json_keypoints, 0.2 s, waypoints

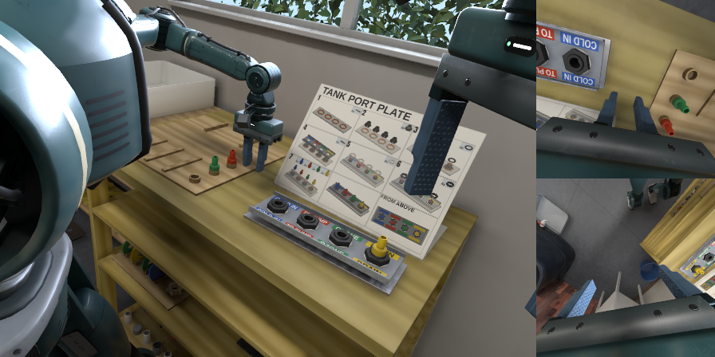R 383 -291 1225, 0 0 -100, 0 100 0, 110. L 382 341 953, 1 0 -100, -67 74 -1, 30. Base. Camera 198 -449 1341, 24 85 -46, 97 -20 13
{"right": {"points": [382.9, -290.6, 1345.1, 382.9, -355.5, 1225.1, 382.9, -225.5, 1225.2]}, "left": {"points": [380.6, 341.0, 1073.4, 365.4, 359.4, 953.2, 398.6, 322.5, 953.6]}, "base": [0.0, 0.0, 0.000]}

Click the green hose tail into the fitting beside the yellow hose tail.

{"right": {"points": [382.8, -290.5, 1345.1, 382.8, -355.5, 1225.1, 382.8, -225.5, 1225.1]}, "left": {"points": [347.9, 384.7, 1069.4, 331.8, 403.6, 949.4, 365.0, 366.8, 949.4]}, "base": [-0.1, 0.0, 0.000]}
